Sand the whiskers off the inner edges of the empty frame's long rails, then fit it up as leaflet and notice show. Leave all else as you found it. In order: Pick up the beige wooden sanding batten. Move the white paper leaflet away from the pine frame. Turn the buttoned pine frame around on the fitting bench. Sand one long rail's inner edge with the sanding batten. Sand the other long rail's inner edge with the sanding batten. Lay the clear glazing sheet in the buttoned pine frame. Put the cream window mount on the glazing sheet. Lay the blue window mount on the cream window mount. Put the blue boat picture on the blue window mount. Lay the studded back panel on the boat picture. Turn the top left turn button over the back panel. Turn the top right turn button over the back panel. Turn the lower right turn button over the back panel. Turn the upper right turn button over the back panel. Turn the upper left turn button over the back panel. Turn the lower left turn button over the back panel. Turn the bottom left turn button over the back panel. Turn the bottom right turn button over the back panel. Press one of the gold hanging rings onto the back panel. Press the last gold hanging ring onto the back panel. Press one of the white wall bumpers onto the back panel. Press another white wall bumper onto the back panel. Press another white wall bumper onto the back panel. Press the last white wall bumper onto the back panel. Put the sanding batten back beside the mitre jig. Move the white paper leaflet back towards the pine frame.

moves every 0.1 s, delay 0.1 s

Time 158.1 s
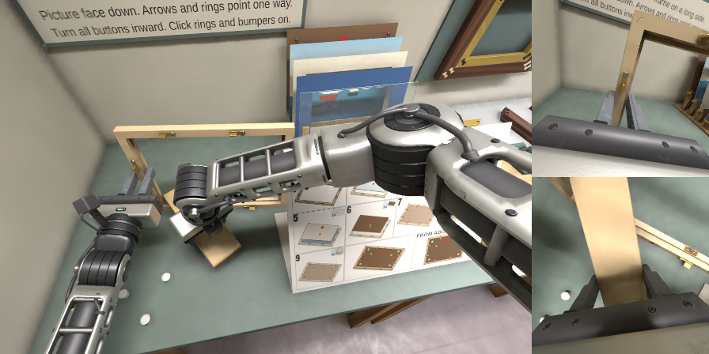C550 R466628314487597519575497566071e539548296 L432601337498499600600500502022e435599210 E505550

R485500511
R503499491
R516498477
R517498477
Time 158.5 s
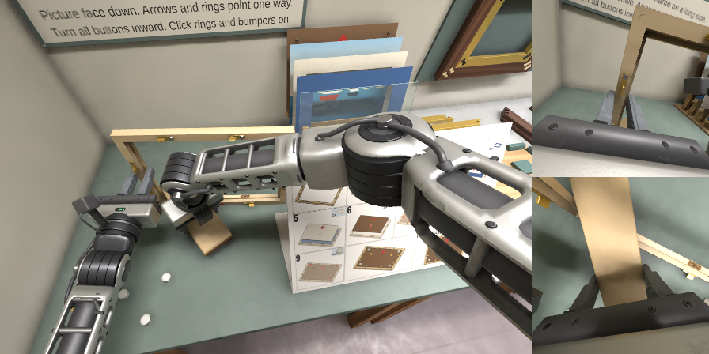C550 R462628319488597519577497564071e535549294 L433601336497499600600500503021e436599209 E505550

R509499487499497500500
R493500506
R481500522
R478499524
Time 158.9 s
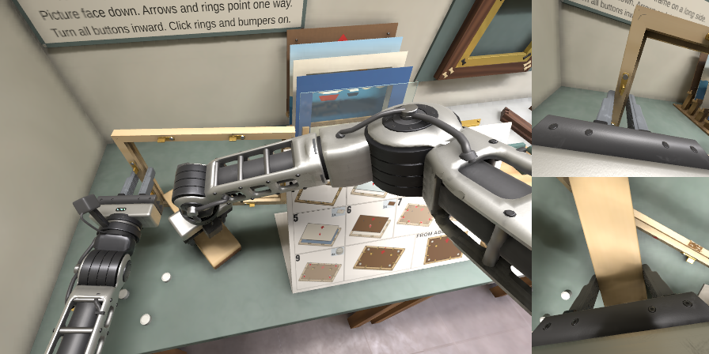C550 R465628314487598518575498566072e539548296 L432601337497499600600500503022e436599210 E505550

R484498514
R498498493
R511497479499497503500
R514498477
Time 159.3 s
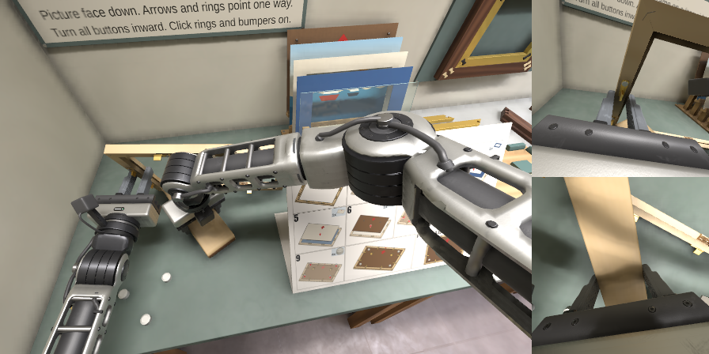C550 R463628319489598519577496564071e534548294 L432601337497499600600501503022e436599209 E505550

R511499489
R494500507
R481500522
R480500521
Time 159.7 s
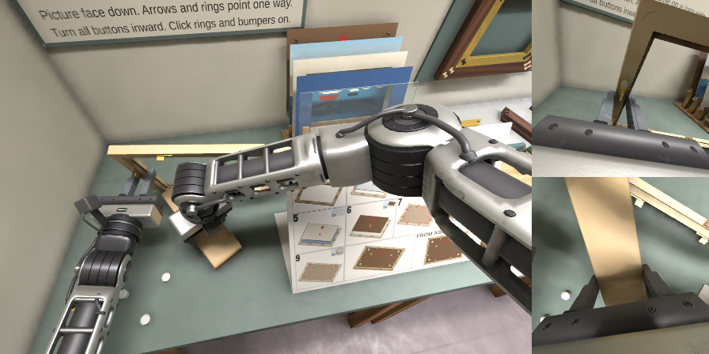C550 R465628314487598518575498566071e539548295 L433602336498500600600500502021e436599209 E505550

R489499511500500500500
R504498494
R516498480
R520499480
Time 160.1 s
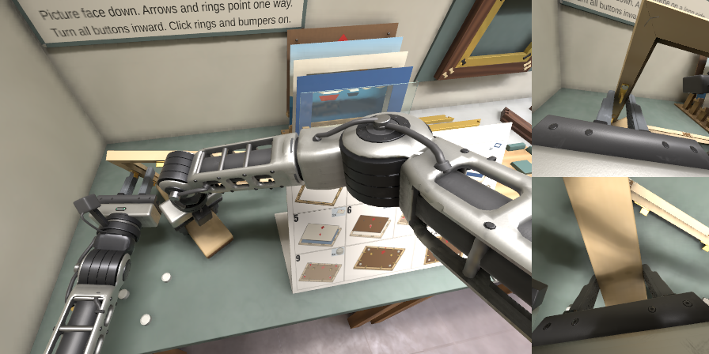C550 R461628318488598517575497566071e534549294 L433602337498499600600501502022e436599210 E505550

R510499488
R493500507
R481501522
R481500521
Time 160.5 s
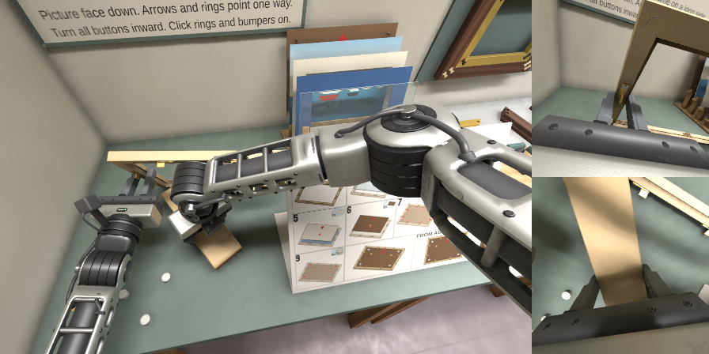C550 R465628314488598517575498566071e538548295 L433602336498500600600500502021e436599209 E505550

R490499511500500500500
R505498494
R518498480
R520499479
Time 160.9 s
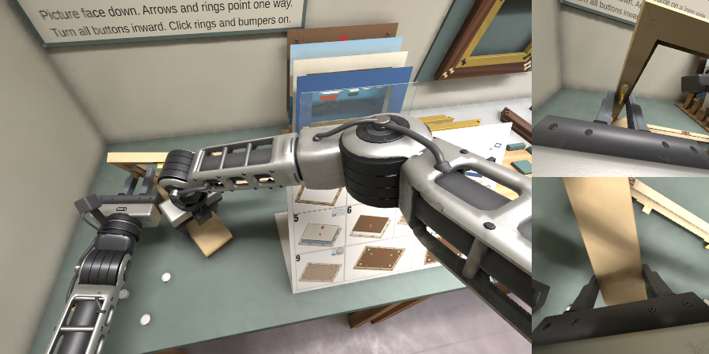C550 R461628318488598516575498566071e534549294 L433602337498499600600501502022e436599210 E505550

R511499488
R493500507
R480501522500500499500
R480500521
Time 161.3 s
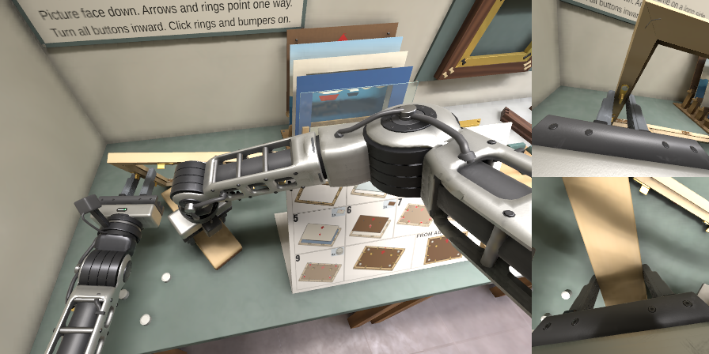C550 R464628316488598516575498566071e534549294 L433602336498500600600500502022e436599209 E505550

R490499511500500500500
R507499494
R518499479
R519499478
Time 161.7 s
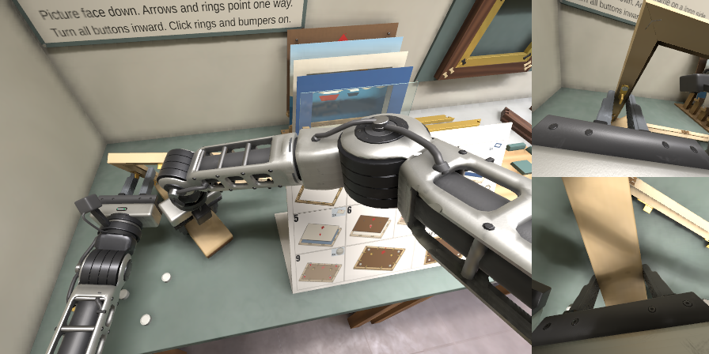C550 R461628318489598516575498566071e533549293 L433602337498500600600501502022e436599209 E505550

R511499488
R494499508
R480500522
R480500520
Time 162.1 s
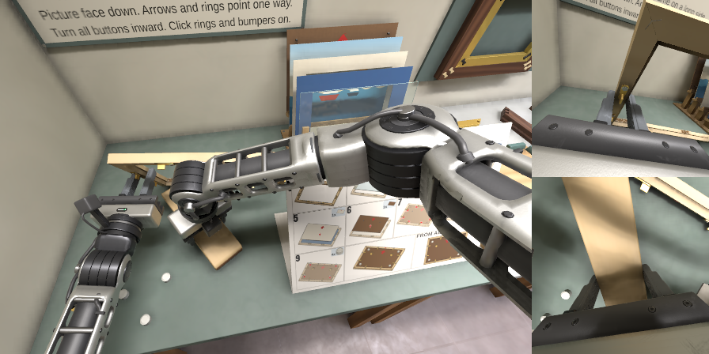C550 R465628314489598516575498566071e538548295 L433602336498500600600500502022e436599209 E505550

R490500511500502500500
R501499504500510501500
R508500500500521502500
R517500500500534502500
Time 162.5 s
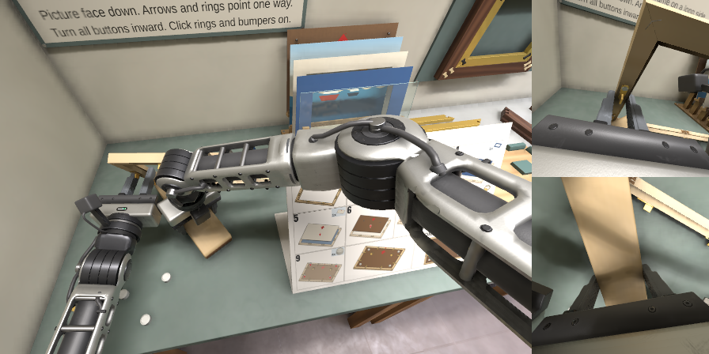C550 R460628319490598516577497563071e531549293 L433602337498499600600502502022e436600210 E505550

R523500499500542502500
R528499499500545502500e514495506
R532499502500546502500e517495506
R534499504500539501500e521499505
